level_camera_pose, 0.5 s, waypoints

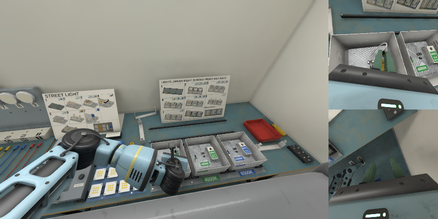R 732 511 160, -3 100 0, 99 3 -13, 41. L 58 554 277, 15 64 75, 98 1 -21, 8. Base. Head -8 42. Camera 638, 0 67 74, 100 0 0
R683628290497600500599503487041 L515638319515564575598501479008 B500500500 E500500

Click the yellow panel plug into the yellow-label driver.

L516640319516564575598501479000 E499499
